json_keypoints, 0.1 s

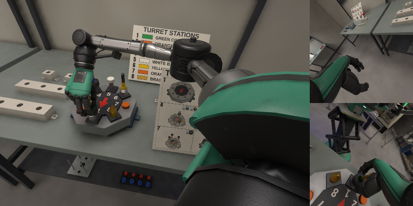R 494 -245 126, 1 -2 -100, -56 83 -2, 34, tips 15 20 124, 24 68 125, 7 70 125, -10 43 56, -22 41 51. L 455 406 291, -1 1 -100, -100 -1 1, 43, tips 15 -17 125, 24 -76 125, 6 -76 125, -10 -41 66, -22 -39 59. Base. Head -51 38. Camera 97 -67 510, 43 -61 -66, -78 -63 8
{"right": {"points": [492.8, -242.8, 246.2, 509.0, -267.3, 126.7, 478.7, -222.4, 125.7], "thumb": [15.0, 19.7, 124.2], "index": [24.0, 68.3, 125.1], "middle": [7.1, 69.6, 125.1], "ring": [-9.7, 43.4, 55.6], "little": [-21.9, 41.5, 51.0]}, "left": {"points": [456.1, 404.9, 411.1, 423.0, 405.8, 291.5, 486.4, 406.5, 290.8], "thumb": [15.3, -17.4, 124.5], "index": [23.7, -75.8, 125.4], "middle": [6.4, -75.7, 125.4], "ring": [-10.1, -40.6, 66.3], "little": [-21.5, -38.5, 59.5]}, "base": [0.0, 0.0, 0.000], "head": [-0.894, 0.664]}

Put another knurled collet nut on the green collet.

{"right": {"points": [493.4, -241.3, 243.7, 497.3, -263.6, 124.2, 492.2, -224.7, 123.3], "thumb": [16.1, 38.8, 120.0], "index": [22.2, 60.2, 123.2], "middle": [6.6, 61.6, 123.0], "ring": [-9.8, 43.6, 55.4], "little": [-21.4, 41.2, 51.7]}, "left": {"points": [456.3, 404.9, 411.4, 423.3, 405.9, 291.7, 486.6, 406.6, 291.0], "middle": [6.3, -76.1, 125.2], "ring": [-10.2, -40.7, 66.1], "little": [-21.0, -38.6, 59.2]}, "base": [-0.1, 0.0, 0.000]}
